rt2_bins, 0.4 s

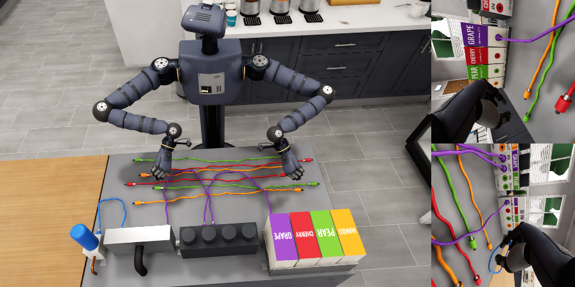R 487 -274 968, 17 -67 -72, 97 23 1, 6, tips 15 31 124, 16 62 125, 7 43 74, -10 40 66, -21 39 60. L 519 371 965, 8 71 -70, -98 17 6, 7, tips 15 -31 124, 15 -62 126, 6 -43 74, -10 -40 66, -22 -39 59. Base. Camera 1167 -15 2052, -62 2 -79, 5 100 -2

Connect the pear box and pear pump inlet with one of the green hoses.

0 135 140 101 128 109 86 238 128 128 128 128 128 128 128 128 128 128 128 128 128 128 128 128 172 103 125 119 149 238 128 128 128 128 128 128 128 128 128 128 128 128 128 128 128 128 128 128
